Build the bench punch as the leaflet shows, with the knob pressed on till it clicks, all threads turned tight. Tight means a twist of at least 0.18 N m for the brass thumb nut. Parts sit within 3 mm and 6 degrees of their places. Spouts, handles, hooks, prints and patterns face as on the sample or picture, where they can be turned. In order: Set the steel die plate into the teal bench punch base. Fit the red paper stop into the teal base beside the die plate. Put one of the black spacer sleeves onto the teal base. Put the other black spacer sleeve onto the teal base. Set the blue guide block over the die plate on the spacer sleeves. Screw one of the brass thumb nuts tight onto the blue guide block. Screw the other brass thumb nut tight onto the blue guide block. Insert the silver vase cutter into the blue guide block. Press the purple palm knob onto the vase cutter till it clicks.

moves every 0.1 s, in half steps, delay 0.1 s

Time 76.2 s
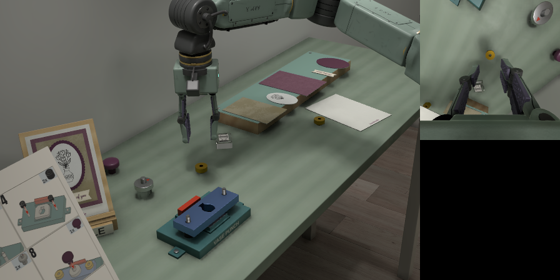C530 R488644517500600500400500506043e561595569

R500512497
R500508497
hold
hold
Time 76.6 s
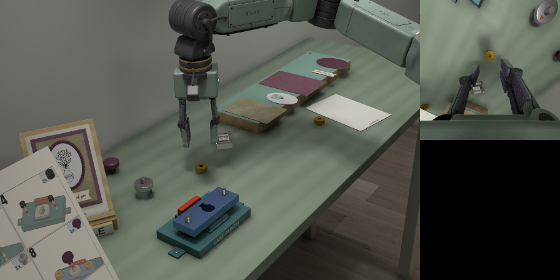C530 R488646517500600500400500507043e561595569

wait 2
R499508498500494500500
R498516497500488500500
R498530494500482500500
R497538492501478502500
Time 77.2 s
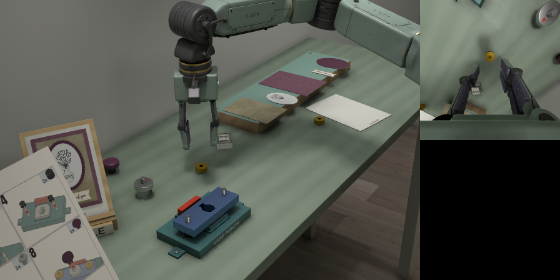C530 R488648516500600500400500503043e561596569

R499542491500480500500
R499540491500486500500
R500536493
R501532494
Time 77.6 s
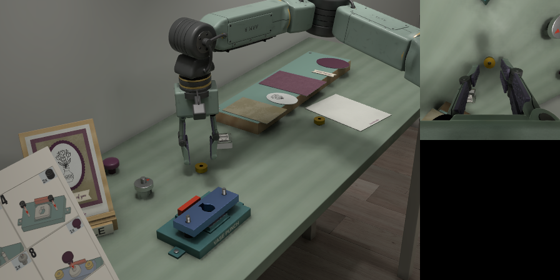C530 R488657515500600500401500489043e559601569

R501524494
R500516497
R502508499
hold
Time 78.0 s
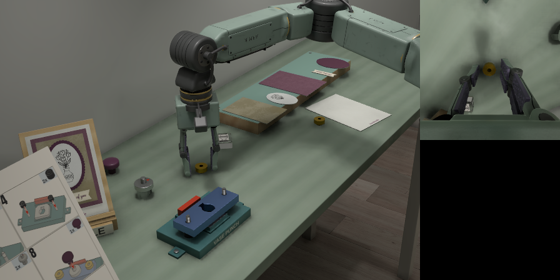C530 R488661514500600500401500489043e559603569

R500500500
R500500500500500500472
hold
R500500500
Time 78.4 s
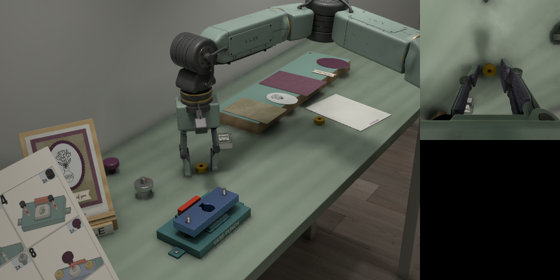C530 R488662514500600500401500489037e559603569

hold
hold
hold
hold
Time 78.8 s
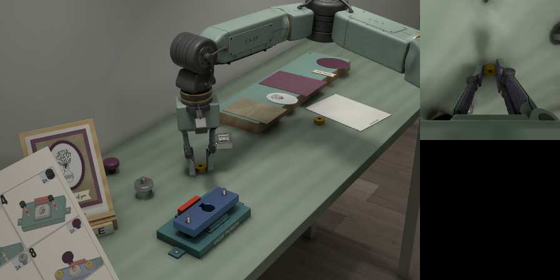C530 R488662514500600500401500489024e559603569

hold
hold
hold
R500494500
R500486500
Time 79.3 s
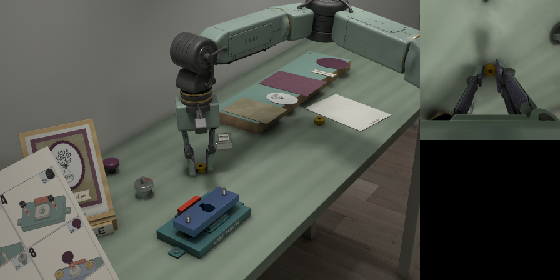C530 R488661514500600500401500489024e559603569

R499472498
R501462494500498500500e494490495
R502458479500492500500e488484489
R504464461500486500500e482484485
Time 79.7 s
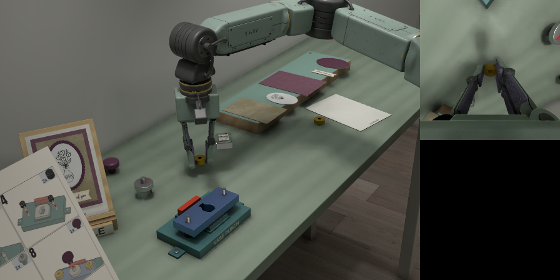C530 R488655513500600500401500488024e559601569

R506472435500478500500
R506480418500470500500
R501486404502466499500
R494486394500464500500
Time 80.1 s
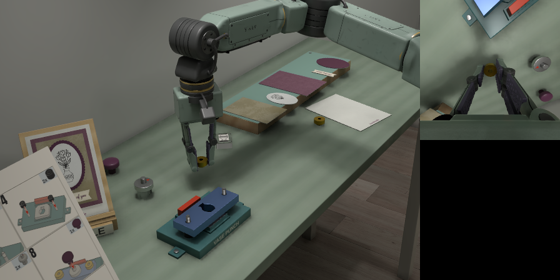C530 R489650497500600501405500468024e550598562

R488484389500464500500
R483478392498464501500
R482472395498464501500
R484470397498466501500
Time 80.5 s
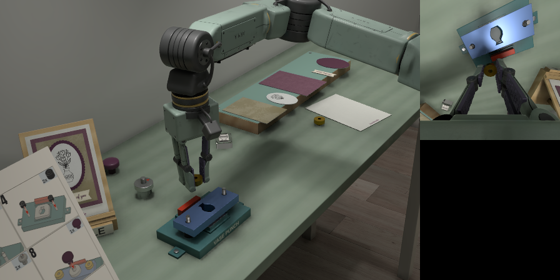C530 R486645474500600501417500445024e538595547

R486472404500468500500
R491480421500474500500
R494494443498480501500
R496506463498488501500
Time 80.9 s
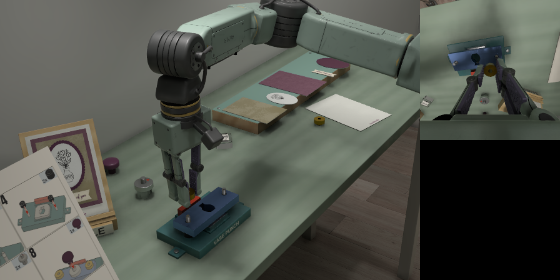C530 R484641458500600501428501431024e531593536

R497516482500494500500
R500518493500498500500
R500516500
R500510503
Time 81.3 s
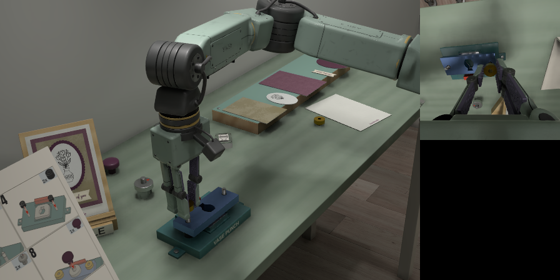C530 R484644455500600501431500428024e529594532

hold
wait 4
R500500497
R500502497
R500502497
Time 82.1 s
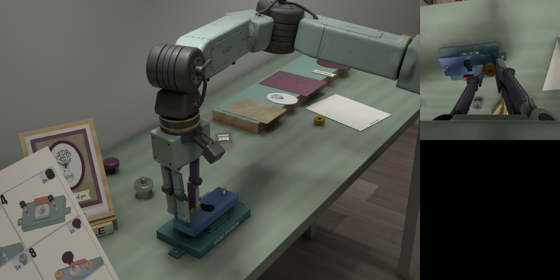C530 R484645455500600500431500428024e529595532

R502502499
hold
hold
R500500500
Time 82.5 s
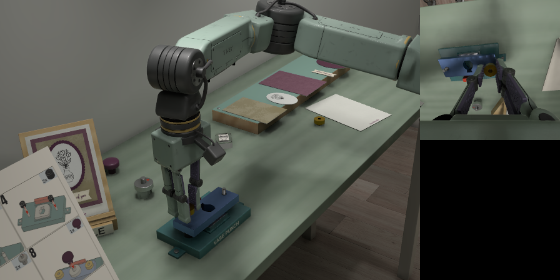C530 R484646455500600500431500428024e529595532

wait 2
R500502500
R500504500
R500506500
R500508500
R502510499
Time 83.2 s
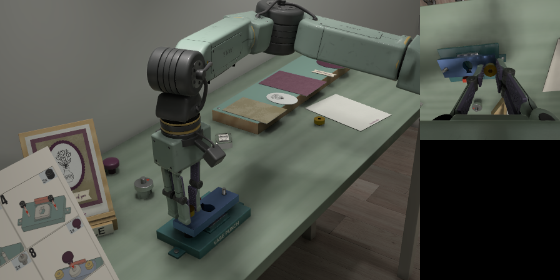C530 R484647455500600500431500428024e529595532

R502512499
R500510500
R500508500
hold
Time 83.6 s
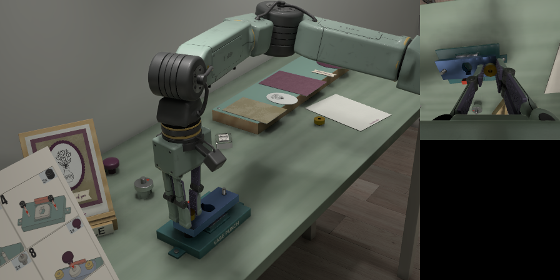C530 R484648455500600501431500428024e529596532

hold
R499504498500514500500
R500502497500532500500
R500502497500548500500
R499502498500560500500
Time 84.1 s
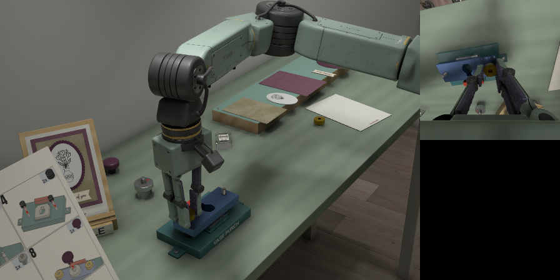C530 R484649455500600501421500439024e529596532

R499502498500580500500e500500500
R499502498500598500500
R499502498500608500500
R499502498500608500500
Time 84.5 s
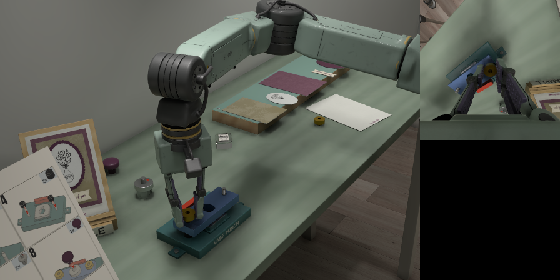C530 R484649455500600501400500494024e529594532

R499502498500608500500
R499502498501610502500
R499502498501610502500
R497502500501608502500
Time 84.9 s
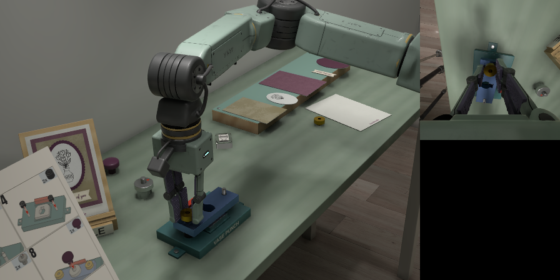C530 R484649455500600500418500557024e529592532

R497502500501608502500
R497502500501608502500
R498502501501608502500
R498502501501610502500
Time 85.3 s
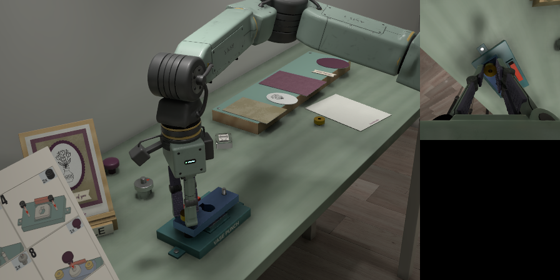C530 R484649454500600500489500599024e530587532

R498502501501608502500
R498502501501608502500
R498502501500606500500
R498502501500608500500
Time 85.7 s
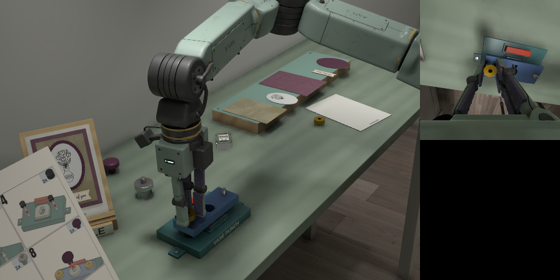C530 R484649454500600500562500578024e532582531

R500502500501606502500e504484495
R501502502501604502500
R501502502500592500500
R501502502500572500500
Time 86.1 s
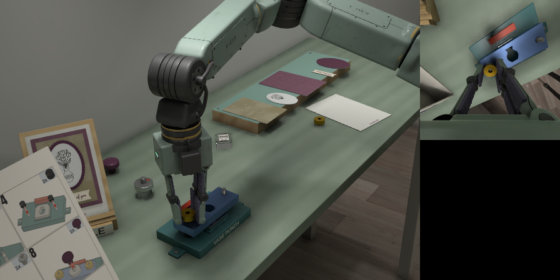C530 R484649454500600500597500525024e532579530

R501502502500540500500
R501502502500514500500
hold
hold
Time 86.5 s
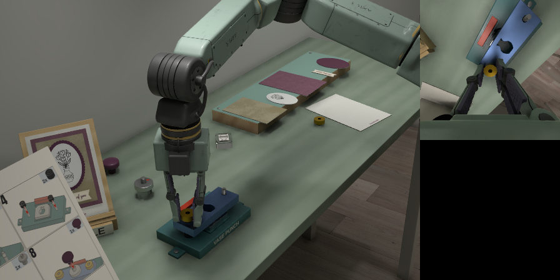C530 R484649454500600500600500491024e533577529

R501502502500500500510
hold
hold
hold
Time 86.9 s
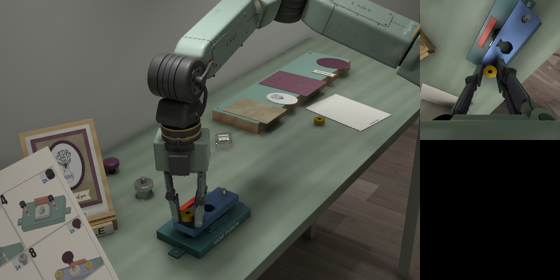C530 R484649455500600500600500490030e533577530

R500498497500494500500
R500500497500472500500
R500500500500446500500
R500500500500418500500
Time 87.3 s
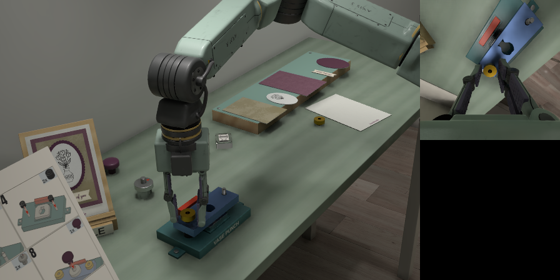C530 R484649454500600500600500503034e533577530

R500500500500400500500
R500500500500394500500
R500500500500390500500
R500500500502390499500
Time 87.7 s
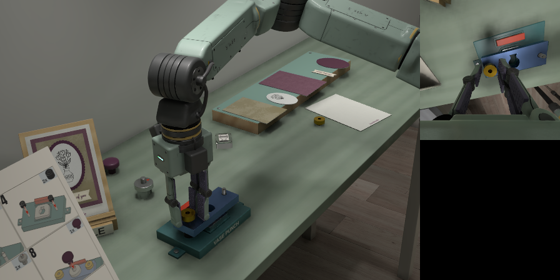C530 R484649454500600500567500574034e532583531

R500500500500390500500
R500500500500388500500
R500502500500390500500
R500500500500388500500
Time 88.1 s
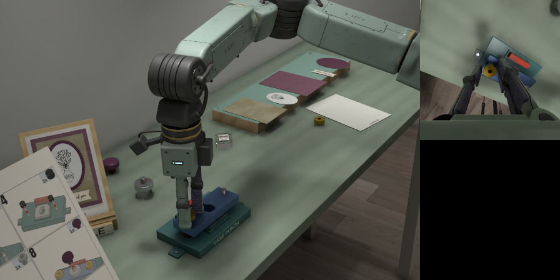C530 R484649454500600500506500600034e531586532

R500500500500388500500
R500500500500388500500
R500500500500390500500
R500500500500392500500
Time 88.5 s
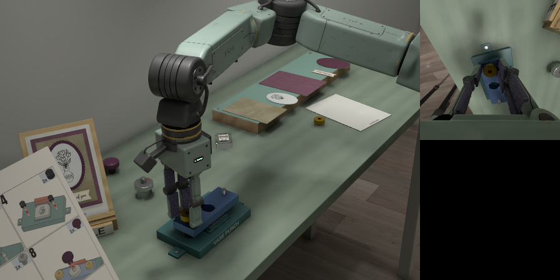C530 R484649454500600500432500573034e530590532

R500500500500392500500
R500500500502390499500
R500502500502390499500
R500500500500388500500
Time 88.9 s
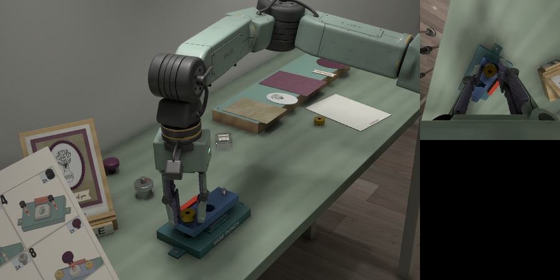C530 R484649454500600501400500495034e529594532

R500500500500388500500
R500500500500392500500e496518498
R500502500499392498500
R500500500499388498500
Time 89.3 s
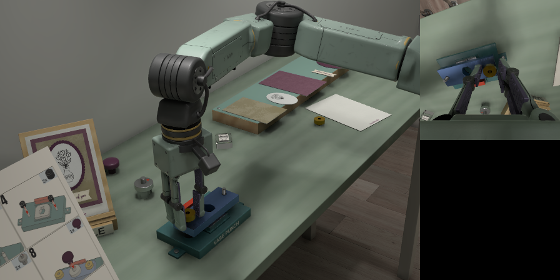C530 R484649454500600500426500432034e529596532

R500498500500390500500
R500500500501390502500
R500502500500392500500
R500500500500390500500
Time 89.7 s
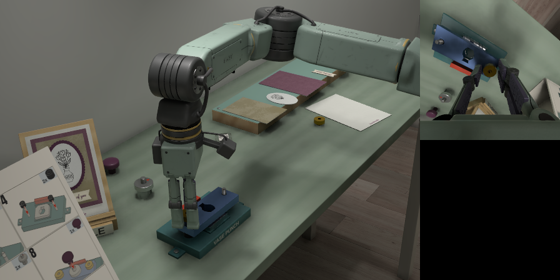C530 R484649454500600500505500400034e528599532

R500500500500392500500
R500500500500408500500
R500500500500428500500
R500500500500458500500
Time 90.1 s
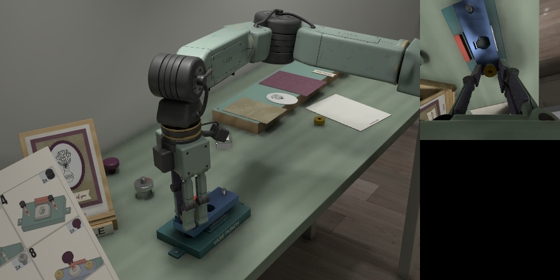C530 R484649454500600500566500425034e528601532

hold
hold
R500500500500500500480
hold
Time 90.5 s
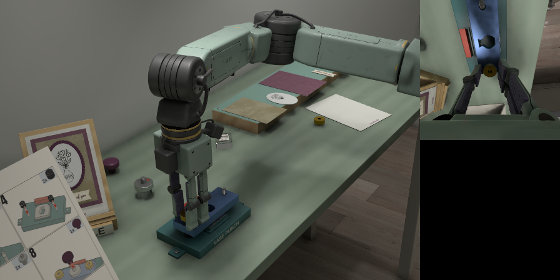C530 R484649454500600500571500430034e528601532

hold
hold
hold
hold
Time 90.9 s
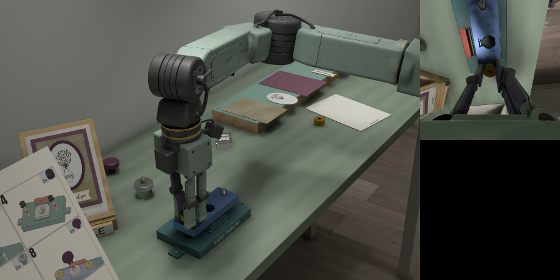C530 R484649455500600500571500430024e528601532

hold
hold
R500500500500506500500
R500500500500528500500
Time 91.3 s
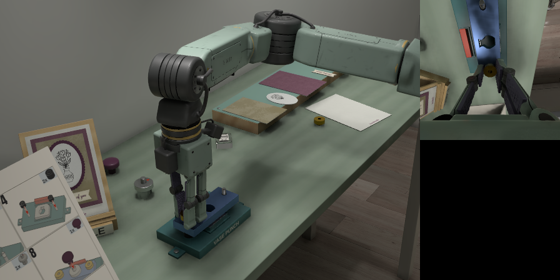C530 R484649455500600500570500429024e528601532

R500500500500554500500
R500500500500582500500e499500498
R500500500500600500500
R500500500500610500500
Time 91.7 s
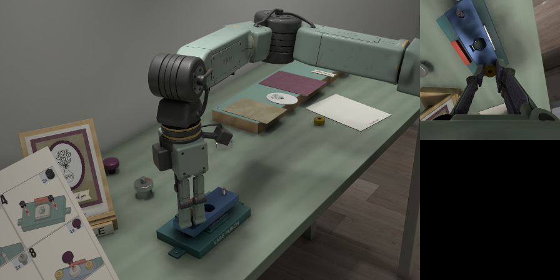C530 R484649455500600500535500406024e528600532

R500500500500612500500
R500500500500612500500
R500500500500614500500
R500500500500612500500
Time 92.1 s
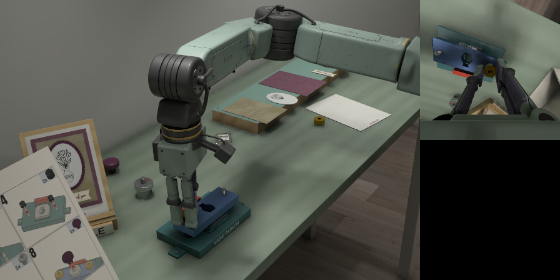C530 R484649455500600500458500409024e528599533

R500500500500612500500
R500500500500614500500
R500500500500612500500e499490496
R500500500500614500500
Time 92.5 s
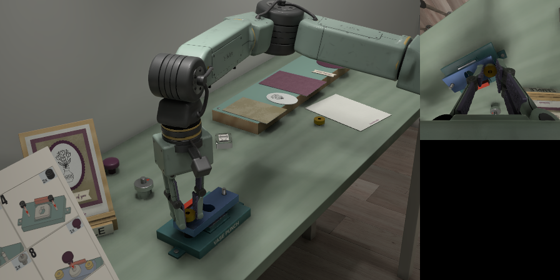C530 R484649454500600500403500477024e529595533

R500500500500612500500
R500500500500610500500
R500500500500612500500
R500500500500614500500
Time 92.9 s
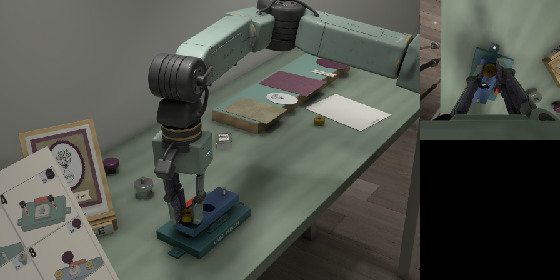C530 R484649454500600500415500553024e530592533

R500500500502614499500
R500500500500610500500
R500500500500610500500e503490500
R500500500500612500500
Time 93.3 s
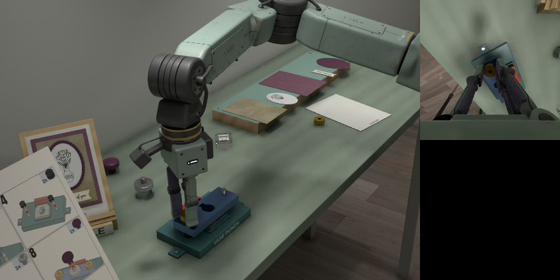C530 R484649454500600500469500595024e530589532

R500500500500612500500
R500500500500612500500
R500500500500612500500
R500500500500614500500
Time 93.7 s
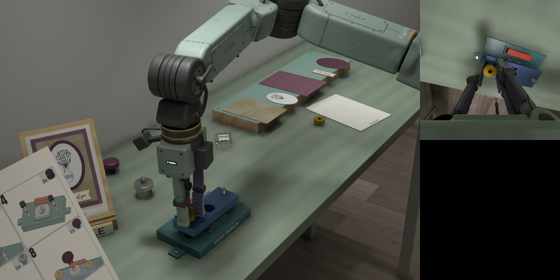C530 R484649454500600500547500588024e531586532

R500500500500612500500
R500500500500610500500
R500500500500608500500
R500500500500594500500
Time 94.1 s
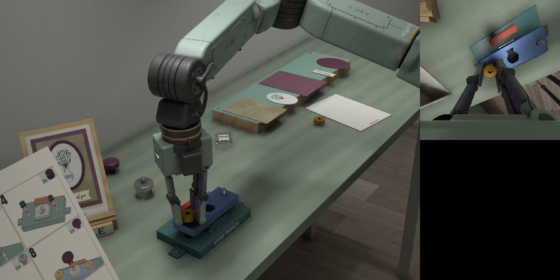C530 R484649454500600500598500519024e533579530

R500500500502574499500
R500500500500544500500
hold
R500500500500502500500
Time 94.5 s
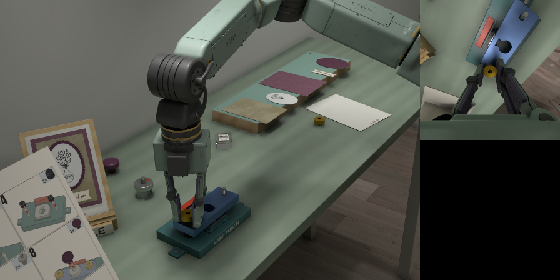C530 R484649455500600500599500484024e533577529

hold
R500500500500500500510
hold
hold
